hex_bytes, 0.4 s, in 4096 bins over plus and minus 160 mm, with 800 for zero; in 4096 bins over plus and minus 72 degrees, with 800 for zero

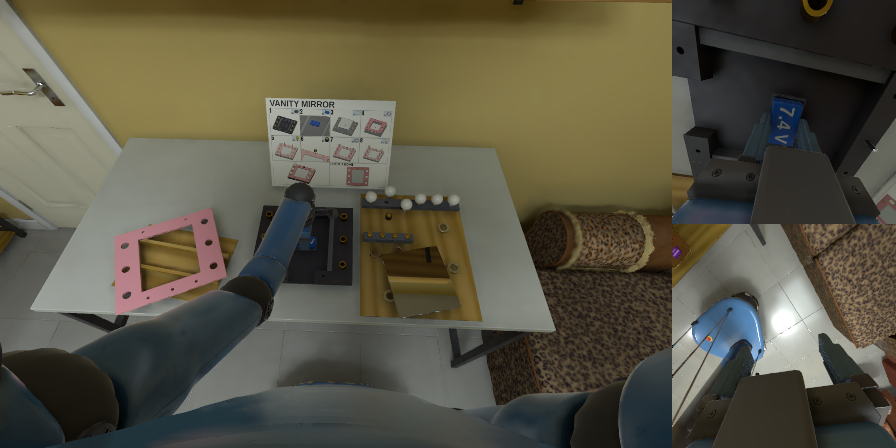R 511 767 -92, 0 100 0, 90 0 -44, 94. L -97 852 487, -2 100 0, 3 1 100, 37. Base. Camera 884, 0 84 54, 100 0 0

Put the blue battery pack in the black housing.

80080080080080080000081E80081B7F5806821B44800800800
